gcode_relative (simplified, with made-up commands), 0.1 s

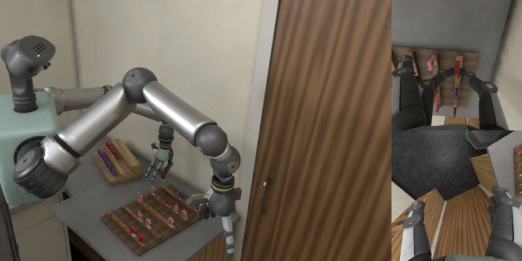R 501 -453 1297, 0 0 -100, 0 100 0, 126, tips 0 -75 145, 23 74 147, 0 74 147, -23 74 147. L 615 328 975, -6 -1 -100, 94 33 -6, 5, tips 0 12 145, 23 -88 141, 0 -10 146, -23 -84 142. Base. Camera 100 -1130 2006, 38 81 -45, 92 -40 5

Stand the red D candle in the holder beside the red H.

T2 G91 G1 X-11.1 Y16.3 Z7.7 A-0.2 B0.1 C-0.9 S0.0
T2 M100 (index) 0.0 -0.8 -1.1
T2 M100 (ring) 0.0 1.3 0.6
